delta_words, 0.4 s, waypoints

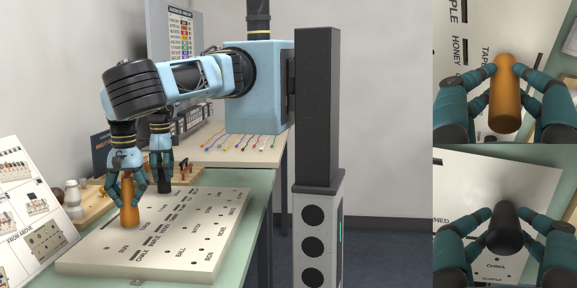R -173 355 1331, 1 100 0, 5 0 100, 32, tips 18 -24 131, 19 24 131, -19 24 131, -19 -24 131. L -229 342 1067, 0 100 0, -100 0 4, 18, tips 19 17 131, 19 -18 130, -19 -17 131, -19 17 130. Base. Camera 1238, -1 19 98, 100 4 0

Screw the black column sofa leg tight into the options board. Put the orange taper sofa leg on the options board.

R right 0 ccw 58 open 1i500499500m500500500r500500500 L down 1 cw 59 close 15t499489497i500517493m500519493r500483493 B500500500
